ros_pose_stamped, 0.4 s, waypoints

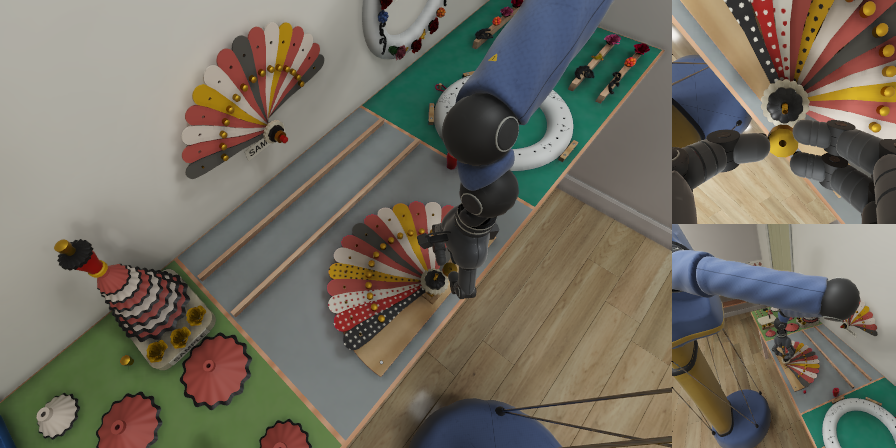R 460 -174 885, 0 2 -100, 77 -64 -1, 17, tips 0 -23 159, 15 17 161, -15 16 160. Base. Camera 377 166 1590, 40 -32 -86, -72 -69 -8
pose: {position: {x: 0.4600, y: -0.1735, z: 0.8849}, orientation: {x: -0.906, y: -0.423, z: -0.006, w: 0.010}}
gripper: {position: 0.0172}
thumb: {thumb_x: 0.0000, thumb_y: -0.0232, thumb_z: 0.1586}
index: {index_x: 0.0152, index_y: 0.0165, index_z: 0.1605}
middle: {middle_x: -0.0152, middle_y: 0.0164, middle_z: 0.1603}
base: {forward: 0.0000, left: 0.0000, turn_left: 0.000}

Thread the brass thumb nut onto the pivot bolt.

pose: {position: {x: 0.4685, y: -0.1634, z: 0.8834}, orientation: {x: -0.907, y: -0.422, z: -0.006, w: 0.010}}
gripper: {position: 0.0026}
thumb: {thumb_x: 0.0000, thumb_y: -0.0198, thumb_z: 0.1571}
index: {index_x: 0.0152, index_y: 0.0131, index_z: 0.1587}
middle: {middle_x: -0.0152, middle_y: 0.0136, middle_z: 0.1589}
